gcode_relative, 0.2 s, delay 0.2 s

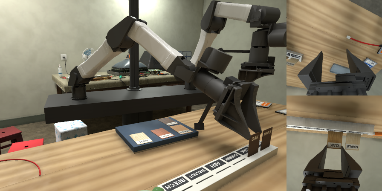R 631 48 72, 92 15 -37, -16 99 1, 45. L 418 255 136, -2 0 -100, -58 81 1, 75. Camera 907 -347 254, -90 38 -22, 39 92 0

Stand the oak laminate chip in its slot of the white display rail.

T1 G91 G1 X-1.1 Y-0.7 Z-2.0 A-0.2 B0.1 C0.0 S54.5
